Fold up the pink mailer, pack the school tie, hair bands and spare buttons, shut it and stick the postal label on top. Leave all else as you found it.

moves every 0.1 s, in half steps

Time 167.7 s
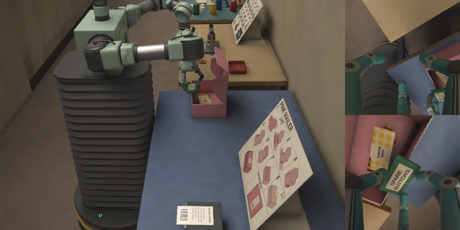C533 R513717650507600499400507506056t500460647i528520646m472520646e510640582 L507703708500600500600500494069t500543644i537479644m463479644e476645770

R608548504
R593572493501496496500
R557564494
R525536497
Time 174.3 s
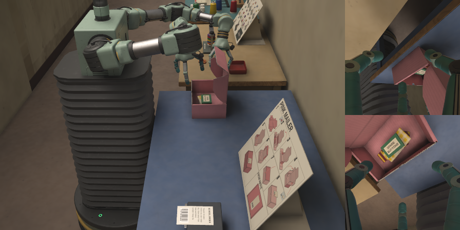C533 R510695644516598514410520462118t500433647i558533647m442534647e506626568 L554719705482588456593500463082t500552647i541477647m458476647e494658752

R494416494511446489500 L602518476t500492500
R496418493510448490500 L583526461t500494499i488507498m513507498
R496412493511442489500 L566536433i499501500m501501500
R501404493511438489500 L543540419t500499500
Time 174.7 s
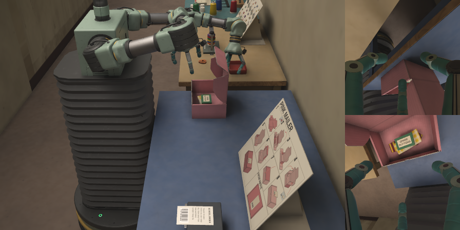C533 R510681643516596525428529437118t500433647i558533647m442534647e501619560 L568724698483588456593500463068t500545646i535480646m465480646e507659731

R514404497514434489500 L521530436m495497501
R535410504514434489500
R568426516513438487500
R596442527511444489500
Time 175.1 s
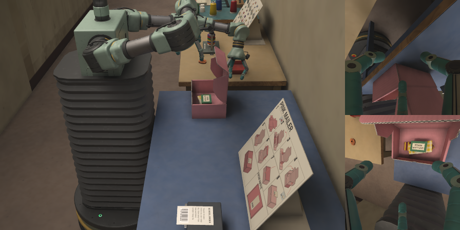C533 R517667644511592537457538418118t500433647i558533647m442534647e498615554 L570727692483589457593500463074t500545647i539478647m461478647e511662721

R615460534510452490500
R622470535508456491500
R623476534508460491500
R623480534507462490500
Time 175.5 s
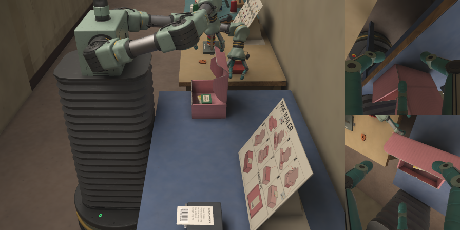C533 R537662651505590543481543412118t500433647i558533647m442534647e502618561 L571727692483589457593500463074t500545647i539478647m461478647e511662721

R623490531507466490500
R620510526506472491500
R615540514506482494500
R595554503
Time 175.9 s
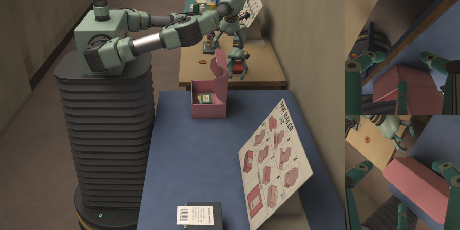C533 R558665655500589547496547412118t500433647i558533647m442534647e506622577 L571727692483589457593499463074t500545647i539478647m461478647e510662722

R558544498
R524520495500500497500
hold
hold
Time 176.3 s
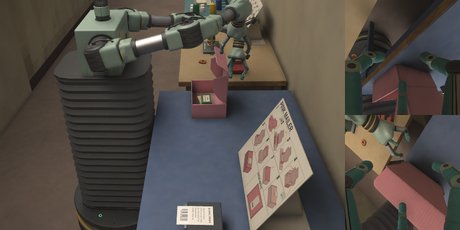C533 R563669655501588547497547412118t500433647i558533647m442534647e507626583 L571727692483589457593500463074t500545647i539478647m461478647e510662722

hold
hold
hold
hold
R494498497 L490496493
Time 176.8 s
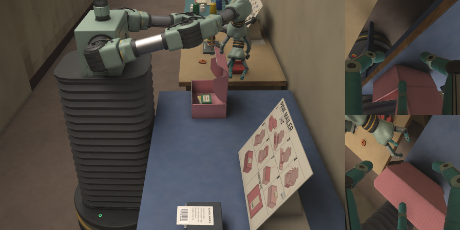C533 R563669655501588547497547412118t500433647i558533647m442534647e507626583 L571727692483589457593500463074t500545647i539478647m461478647e510662722

hold
hold
L491496497
hold
